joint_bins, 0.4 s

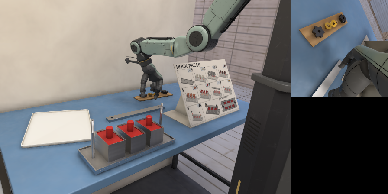R joints -35 25 60 -17 -104 88, 495 245 76, -44 13 -89, 41 -85 -33, 48, tips 20 8 149, 20 98 147, 8 52 90, -13 48 80. Torso joints 830. Base. Camera -546 529 448, 91 -23 -33, -22 -97 6

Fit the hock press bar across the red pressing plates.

101 102 160 96 159 80 67 129 136 116 130 122 120 128 128 128 128 128 128 128 128 128 128
